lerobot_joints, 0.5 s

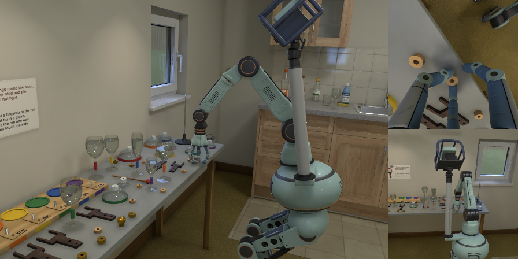R joints -7 23 111 -2 35 -108, 428 55 16, -1 0 -100, -44 90 0, 30, tips 0 -8 147, 25 14 147, -29 16 147. Torso joints 154. Base. Camera -140 1635 611, 35 -91 -24, -93 -37 4
{"j1.pos": -6.9, "j2.pos": 23.0, "j3.pos": 110.9, "j4.pos": -2.1, "j5.pos": 35.5, "j6.pos": -107.7, "grip.pos": 21, "thumb_x.pos": 0.0, "thumb_y.pos": -8.1, "thumb_z.pos": 146.8, "index_x.pos": 24.8, "index_y.pos": 14.1, "index_z.pos": 146.5, "middle_x.pos": -28.8, "middle_y.pos": 16.5, "middle_z.pos": 147.4, "t1.pos": 154.5, "forward.pos": 0.0, "left.pos": 0.0, "turn_left.pos": 0.0}

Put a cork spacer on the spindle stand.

{"j1.pos": -6.9, "j2.pos": 22.9, "j3.pos": 110.9, "j4.pos": -2.1, "j5.pos": 35.5, "j6.pos": -107.7, "grip.pos": 10, "thumb_x.pos": 0.0, "thumb_y.pos": -7.8, "thumb_z.pos": 146.4, "index_x.pos": 25.0, "index_y.pos": 14.2, "index_z.pos": 147.0, "middle_x.pos": -17.9, "middle_y.pos": 10.3, "middle_z.pos": 144.9, "t1.pos": 154.5, "forward.pos": 0.0, "left.pos": 0.0, "turn_left.pos": 0.0}
